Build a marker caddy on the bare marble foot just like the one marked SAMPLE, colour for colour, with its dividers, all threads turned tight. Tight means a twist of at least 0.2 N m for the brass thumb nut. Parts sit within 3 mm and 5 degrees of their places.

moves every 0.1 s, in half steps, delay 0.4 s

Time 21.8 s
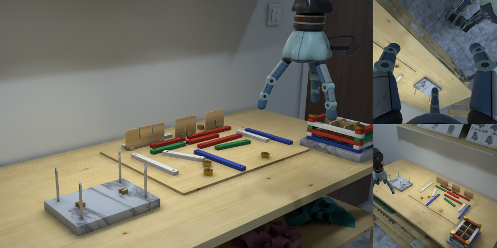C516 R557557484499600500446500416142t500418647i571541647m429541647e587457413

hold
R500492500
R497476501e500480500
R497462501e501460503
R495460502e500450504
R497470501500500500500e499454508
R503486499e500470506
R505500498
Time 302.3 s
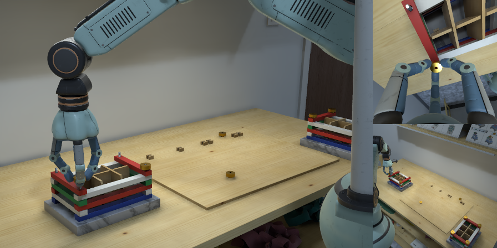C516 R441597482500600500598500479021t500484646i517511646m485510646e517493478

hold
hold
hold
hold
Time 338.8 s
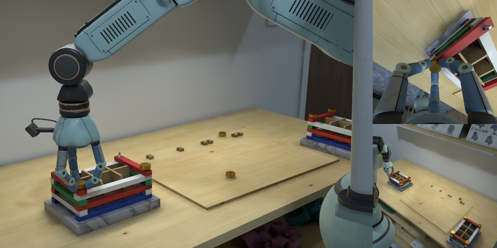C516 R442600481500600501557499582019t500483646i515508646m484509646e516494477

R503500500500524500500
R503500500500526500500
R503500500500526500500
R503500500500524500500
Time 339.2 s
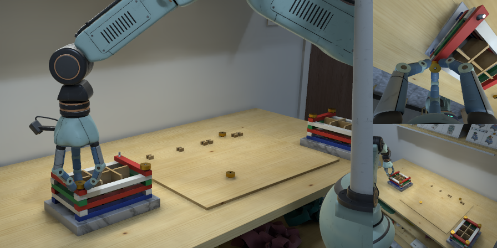C516 R442600481500600500570500571019t500483646i515508646m484509646e516494478

R503500500500524500500i473494485
R503500500500524500500
R503500500500526500500
R503500500499522499500
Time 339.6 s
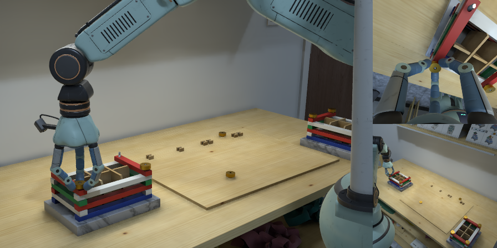C516 R442600481500600500583500556019t500483646i516508646m485509646e516493478

R503500500500514497500
R503500500501510499500i472496484m520482485
R503500500500510500500
R503500500500510500500
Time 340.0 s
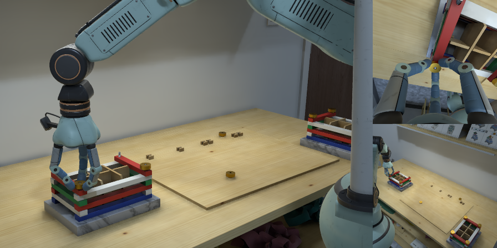C516 R442600481500600500591500541019t500483646i516507646m485511646e516494478

R503500500500510500500
R503500500500510500500
R503500500500510500500
R503500500500508500500i472496484m521482485
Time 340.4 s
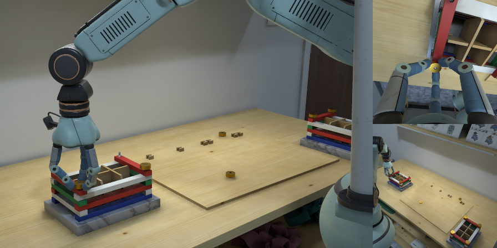C516 R442600481500600500594500535019t500483646i516508646m485510646e516494478

R503500500500508500500
R500500500500498500500
hold
hold
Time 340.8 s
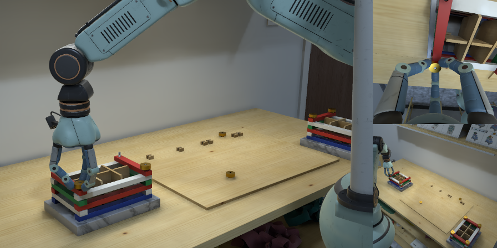C516 R442600481500600500596500529019t500483646i516508646m485510646e516494478

hold
hold
Rt500510496i483497493m512489493
Rt500501500i498500500m501499500
